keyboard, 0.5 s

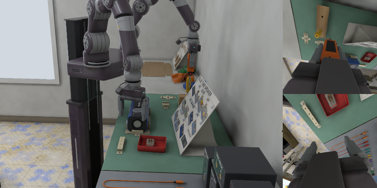R -31 488 1124, 0 100 1, 92 0 -39, 94. L 303 401 1700, 0 100 1, -6 1 -100, 46. Base. Camera 697, 0 33 94, 100 -1 0

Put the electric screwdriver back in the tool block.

R> a1 w1 L> d4 w1 x10
